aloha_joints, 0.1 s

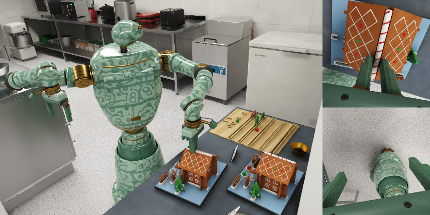R joints 152 80 -117 126 158 -131 144, 361 -361 322, 0 0 -100, -76 -65 0, 110. L joints 103 20 -98 60 127 -103 -69, 632 163 173, 0 1 -100, 62 -78 -1, 16. Torso joints 258. Base. Camera 1494 -182 871, -86 22 -47, 29 95 -9
[1.803, 0.351, -1.704, 1.048, 2.220, -1.803, -1.211, 0.14, 2.652, 1.391, -2.035, 2.201, 2.766, -2.286, 2.512, 1.00, 0.258, 0.000, 0.000, 0.000]

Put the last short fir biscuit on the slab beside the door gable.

[1.824, 0.355, -1.699, 1.054, 2.242, -1.831, -1.198, 0.14, 2.653, 1.392, -2.035, 2.201, 2.767, -2.286, 2.513, 1.00, 0.258, 0.000, 0.000, 0.000]
